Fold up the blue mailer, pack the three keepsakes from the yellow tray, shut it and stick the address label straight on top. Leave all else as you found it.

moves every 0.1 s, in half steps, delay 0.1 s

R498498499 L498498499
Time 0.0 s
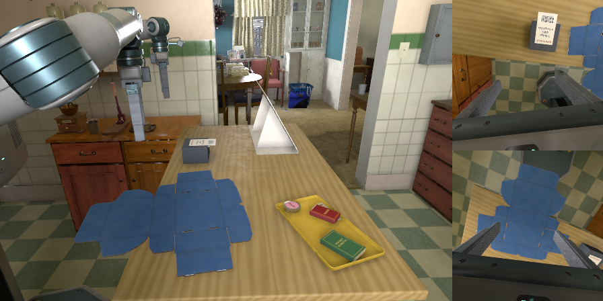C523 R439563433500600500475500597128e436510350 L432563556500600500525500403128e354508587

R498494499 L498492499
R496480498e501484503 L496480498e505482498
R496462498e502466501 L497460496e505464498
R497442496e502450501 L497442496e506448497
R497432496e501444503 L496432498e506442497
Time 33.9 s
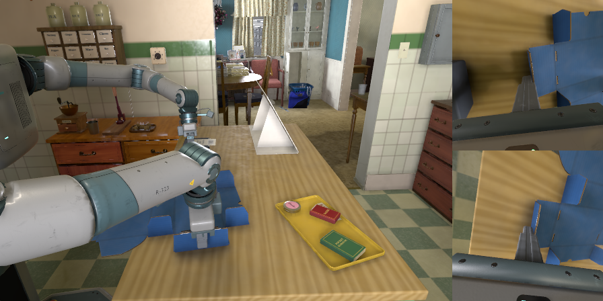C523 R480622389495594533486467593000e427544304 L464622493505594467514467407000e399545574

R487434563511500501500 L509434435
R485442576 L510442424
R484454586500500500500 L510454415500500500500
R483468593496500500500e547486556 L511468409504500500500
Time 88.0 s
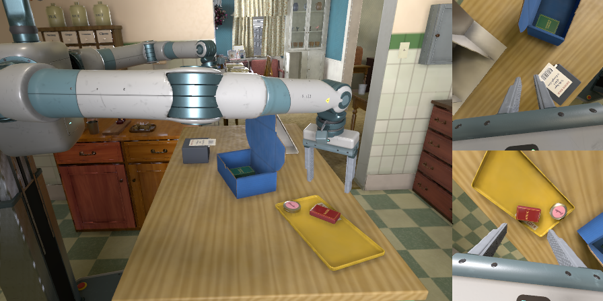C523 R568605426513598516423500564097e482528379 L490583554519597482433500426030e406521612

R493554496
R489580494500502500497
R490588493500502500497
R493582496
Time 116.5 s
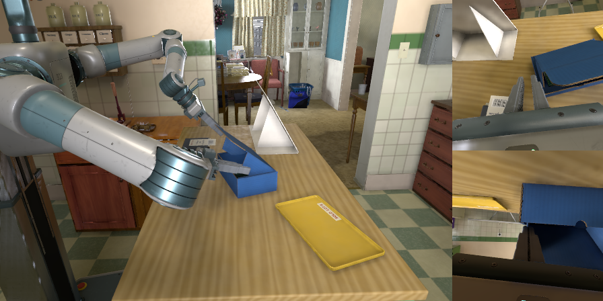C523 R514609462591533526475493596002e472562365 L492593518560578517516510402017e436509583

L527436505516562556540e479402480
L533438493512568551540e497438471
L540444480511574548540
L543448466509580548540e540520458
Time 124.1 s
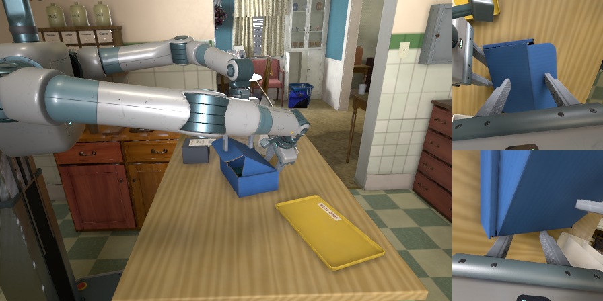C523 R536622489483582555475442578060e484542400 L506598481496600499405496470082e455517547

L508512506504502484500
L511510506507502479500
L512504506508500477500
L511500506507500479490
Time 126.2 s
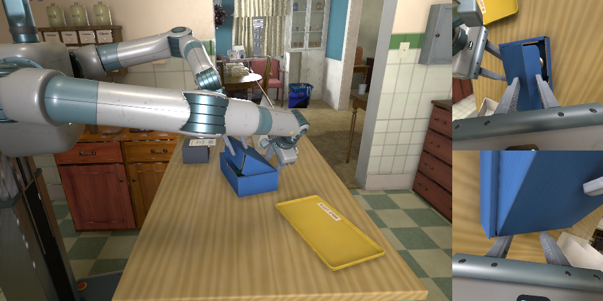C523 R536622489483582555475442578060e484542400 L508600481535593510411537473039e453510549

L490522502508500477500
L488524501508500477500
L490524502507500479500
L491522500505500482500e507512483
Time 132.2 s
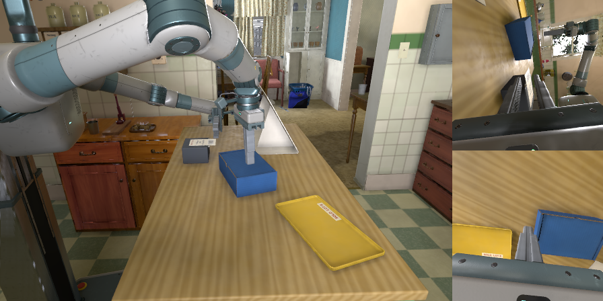C523 R515597450504600501472500596000e477495378 L484610559497517402499401483030e409571599

L494506461e486522497
L494508447
L495506445
L495504445
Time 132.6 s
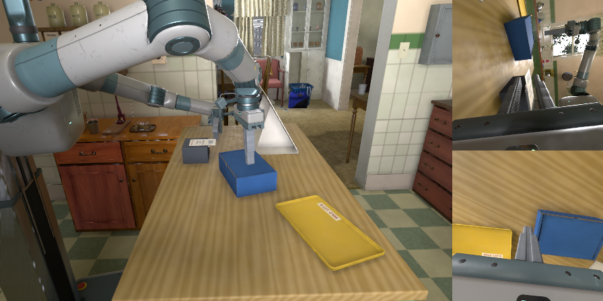C523 R515597450504600501472500596000e477496378 L483611555496517402499401483030e407573600

L497504449
L496504464
L498500478
hold
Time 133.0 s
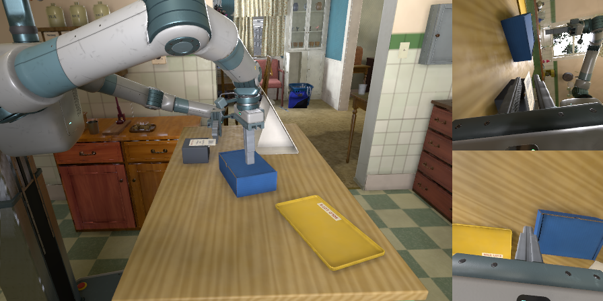C523 R515597450504600501472500596000e477496378 L483612547497517402499401483030e404575600

hold
hold
L496498498500500500470
hold
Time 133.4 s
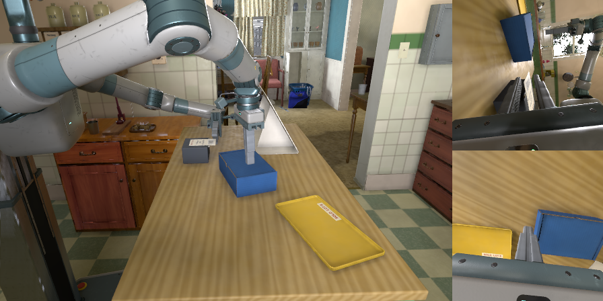C523 R515597450504600501472500596000e477496378 L483612546497517402499401483030e404576600

hold
hold
hold
hold
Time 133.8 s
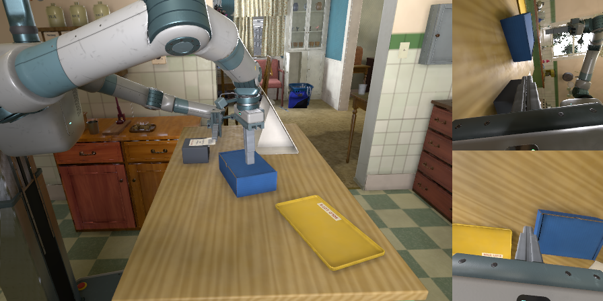C523 R515597450504600501472500596000e477496378 L483612546496517402499401483000e404576600

hold
L499494497
L499490497
L499482497
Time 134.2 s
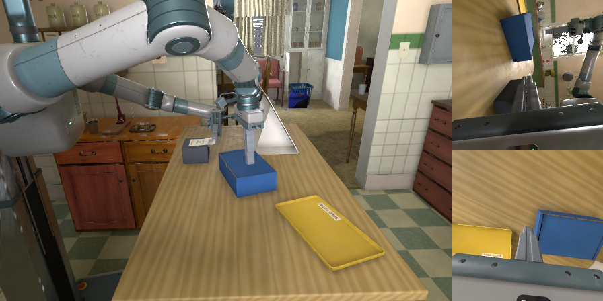C523 R515597450504600501472500596000e477496378 L483612546496517402499401483000e404576600

L499474497
L499462497
L499452497
L498440499
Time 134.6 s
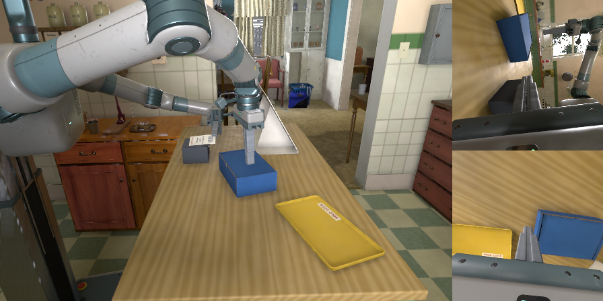C523 R515597450504600501472500596000e477496378 L483608546496517402499401483000e403574601

L496432498
L496432498
L497440496
L498460499
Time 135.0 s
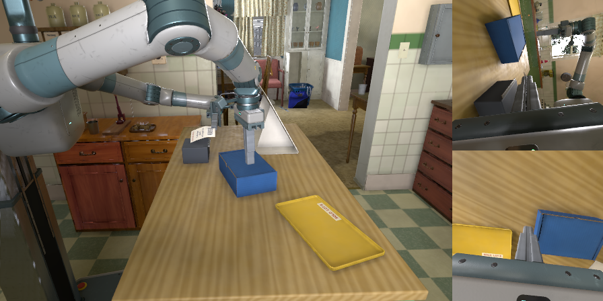C523 R514597450504600501472500596000e477496378 L483598546497517402499402483000e401571604

L499476497
hold
hold
hold
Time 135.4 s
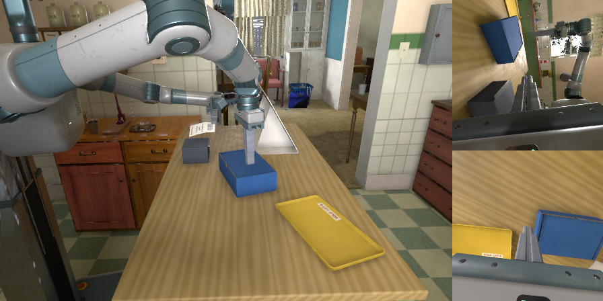C523 R515597450504600501472500596000e477496378 L483594546497517402499401483000e401569605

hold
R496500503 L518498473500496500500e514518482
R495502509 L539500446500492500500e522528471
R494504515 L564500416500486500500
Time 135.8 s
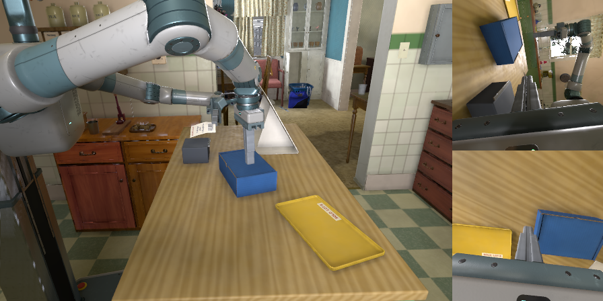C523 R514597450504600501472500596000e477496379 L484594544498517401500401483000e401570605

R493506519 L580500399502484501500
R491506522 L590500389500482500500
R489508526 L591498385500480500500
R488508528 L591498385501480498500e557516446
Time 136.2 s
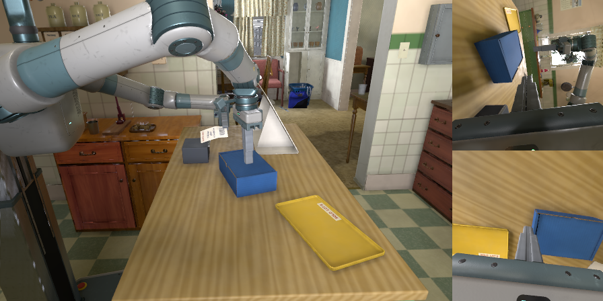C523 R514598453504600501472500596000e478496381 L497595528506517402501401483000e407574599

R489510530 L591498385501480498500e559512443
R488508532 L591498385500480500500e561510439
R488510532 L591500387500480500500e562510433
R489508530 L581506400500482500500
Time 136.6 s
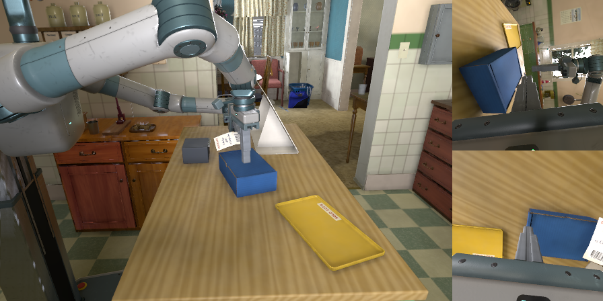C523 R512600459504600501472500596000e479497386 L513595510516517403503401483000e416577590

R488508528502498501500 L569514416500484500500
R489508526 L545528444
R490508524 L523538469
R491506522 L508546489
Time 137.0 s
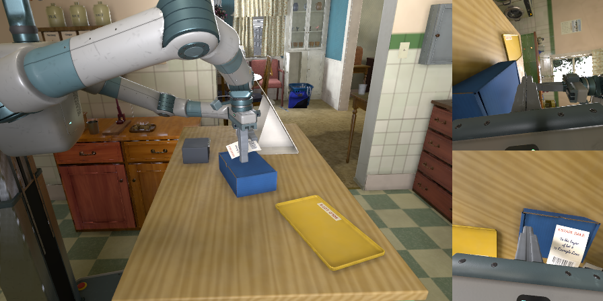C523 R510601463503600501472500596000e480498390 L523598497523517404504401484000e424579580

R492504520 L500548496
R493502517 L498550499503498499500
R494502511 L498548499
R496500507 L496534498
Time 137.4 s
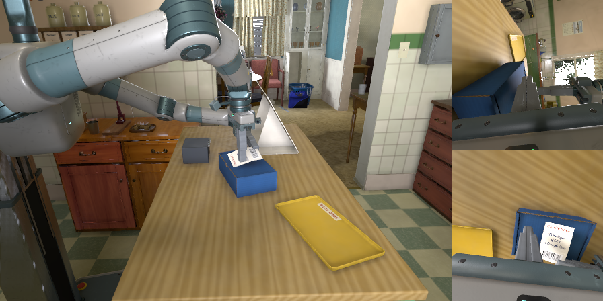C523 R510603467503600501472500596000e480499393 L524606496524517405504402483000e424583576

Re501500512 L496518498500500500500
hold
hold
L498498499
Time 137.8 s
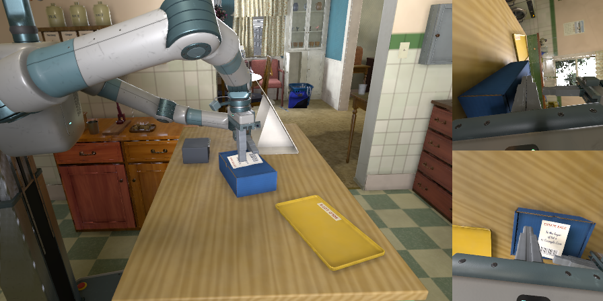C523 R509603467504600501472500596000e480499394 L524610496524517405504402483000e424585575

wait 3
L497498501
hold
hold
R488508528 L500496500
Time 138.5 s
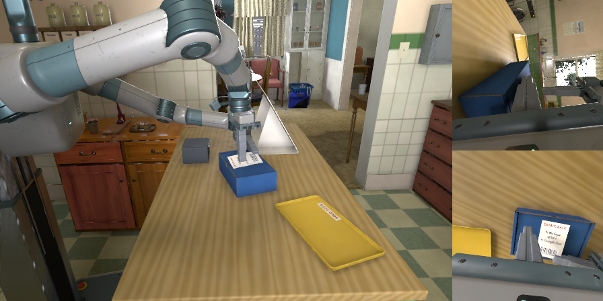C523 R509603467503600502472500596000e480498394 L524610496524517405504402483000e424585575

R479518557
R472526584 L501496498
R472530593e506528591 L502498501
R475534577
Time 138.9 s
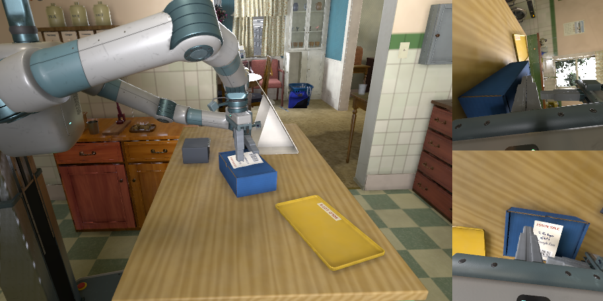C523 R507605474503600501472500596000e481500401 L524609496524517405504402483000e424585574

R482536552
R488540523
R494538508
R497526501
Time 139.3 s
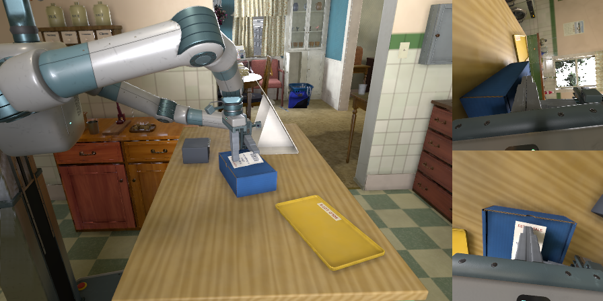C523 R504611485503600501472500596000e482504411 L525610497524517405504402483000e425585574

R497514501 L497496496500502500510
L499492497
L499490497500500500500
hold
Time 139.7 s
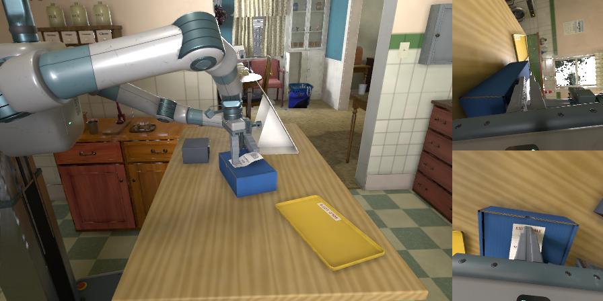C523 R504614485504600501472500596000e482506412 L524609497523517404504402483010e425584574

L498492499
L496492507e504490505
L494490520
L489486539
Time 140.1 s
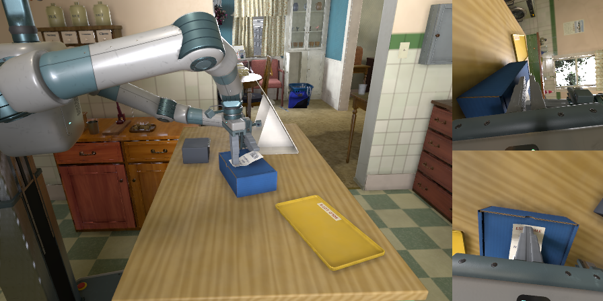C523 R504614485504600501472500596000e482506412 L524608497524517404504402483010e425584574

R496506498 L485480560
R496496498 L481476571
R500486500 L479472579
R516480504 L476458580
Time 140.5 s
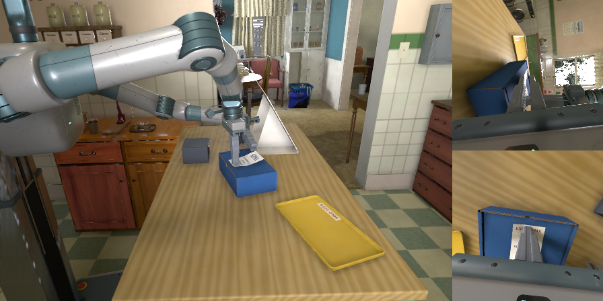C523 R504614485504600501472500596000e482506412 L523606505524517404504402483010e422582580

R534474509 L475440582e479464548
R545484512 L473424587e479456552
R550498513 L472416592e479450552
R537514510 L475420586
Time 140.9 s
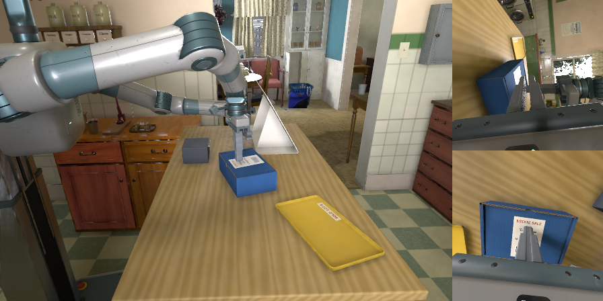C523 R509611487503600501472500596000e482506412 L519598519524518405504402483010e418577588

R522522505 L480432573
R507520499 L486454544
L492474520500500500540
R500496496 L495490504500500500540
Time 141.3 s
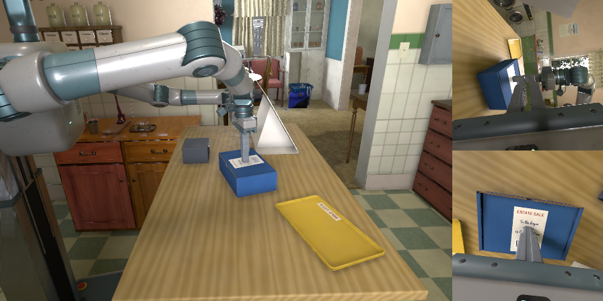C523 R513613489503600501472500596000e483510415 L516586532524518405504402483010e414570595

R504486497 L498496499500500500540
R519478503e497496514 L499498497500500500513
R534474509
R547484513
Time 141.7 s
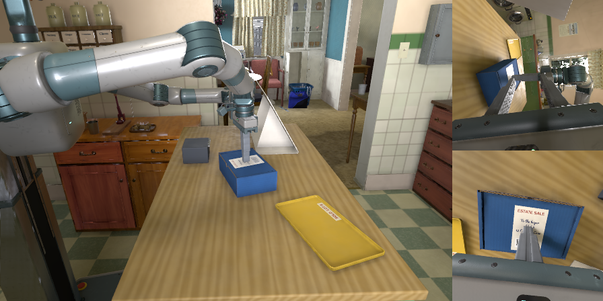C523 R515612489503600501472499596000e482510415 L516586533524518404505402483060e414570596

R549496514
R538514509
R523524503
R507522499
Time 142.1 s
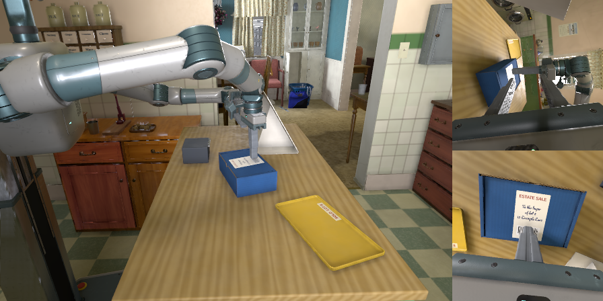C523 R522611491503600501472500596000e482513419 L516585533524517404505402483060e414570596

R501508498
R499492497
R500476496
R502450488e498474495
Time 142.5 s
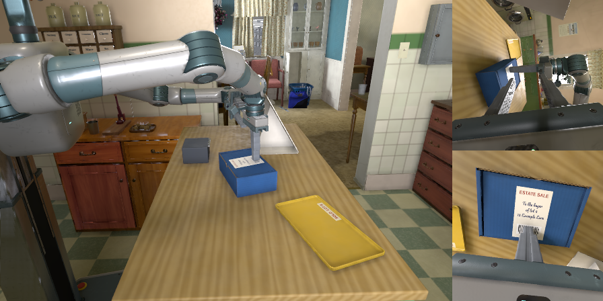C523 R523613491503600501472500596000e482515420 L516585532524517404504402483060e414570596

R505426473500500500540e496454482
R512416447500500500540e496450455
R519418420500500500540e498456434
R527432397500500500522e501466417
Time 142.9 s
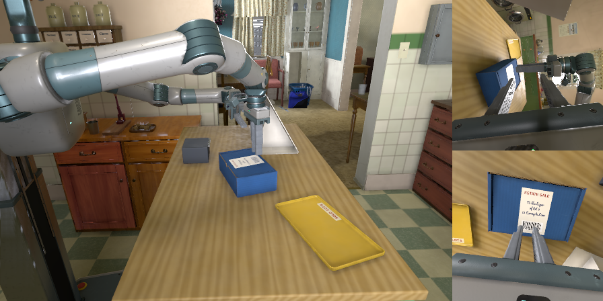C523 R525604488504600501472500596038e482508416 L516585533524517404505402483060e414570596

R532446383e499474411
R532454379e497480410 L499498497
R534458378e493484410
R533458377e491486414
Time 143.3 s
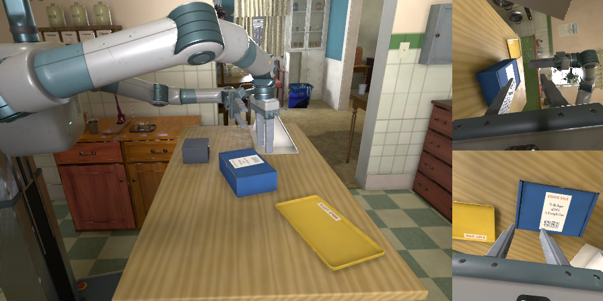C523 R530594471504600502472500596060e481502401 L516586532524517404505402483060e414570596

R532460382
R527466397
R520474418
R511482449
